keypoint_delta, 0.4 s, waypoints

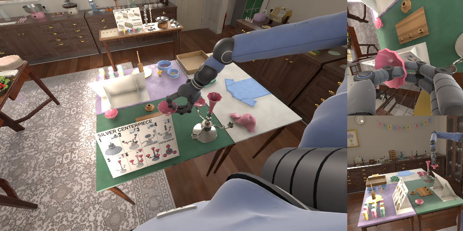R -4 547 508, -52 85 1, 85 52 0, 0, tips 0 -12 158, 15 6 160, -15 7 159. Base. Head -24 49. Camera 880, -1 76 65, 100 2 0

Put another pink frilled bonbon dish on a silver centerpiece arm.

R657530464506502517506502512t500516490i500484490m500487492 B500500500
